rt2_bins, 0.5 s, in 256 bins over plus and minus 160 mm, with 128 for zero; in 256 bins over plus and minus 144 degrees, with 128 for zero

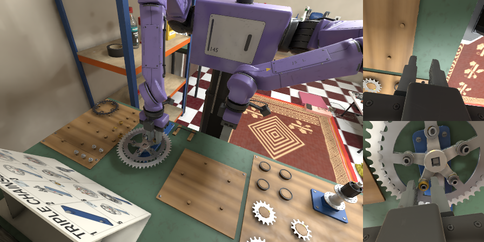R 463 -156 59, 0 0 -100, 1 -100 0, 26. L 373 87 127, 0 0 -100, -100 -1 0, 24. Base. Camera 840 99 546, -70 -28 -65, -43 90 8

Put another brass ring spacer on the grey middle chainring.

0 123 99 141 128 128 128 186 128 128 128 128 128 128 190 128 128 128
